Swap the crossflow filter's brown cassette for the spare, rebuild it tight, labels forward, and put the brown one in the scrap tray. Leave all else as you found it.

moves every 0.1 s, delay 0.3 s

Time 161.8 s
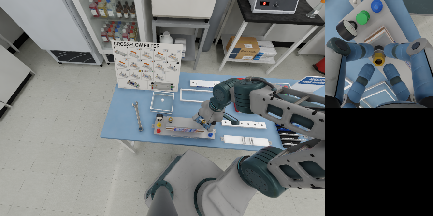C563 R552652304500600500400500502030t500476657i524500657m500524657r476500657e580546251 E543562

R500500500500558501500e503501500
R500499500500558500500
R501499499500558500500
R499500501500558501500
R500500500500558501500
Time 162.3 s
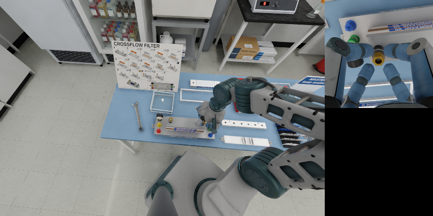C563 R552652304500600500454500589030t500475657i524500657m500524657r476500657e580546251 E543562

R501500499500559500500
R500500500500559500500
R499500501500558501500t500504500i495500500m500495500r504500500
R500499500500558501500
R501499499500554500500
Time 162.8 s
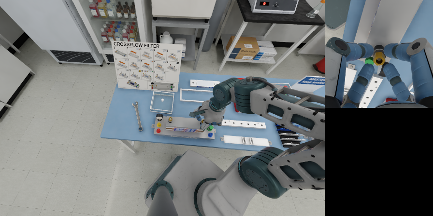C563 R552652304500600500556500583030t500475657i524500657m500524657r476500657e580546251 E543562

R500500500500535500500t500504500i496500500m500495500r504500500
Rt500504500i497500500r504500500
Rt500499500i499500500m500499500r500500501
R500500500500496500500t500504498i492500497m500493497r507500497
R500500500500476500500t500510495i483500491m500483491r516500491
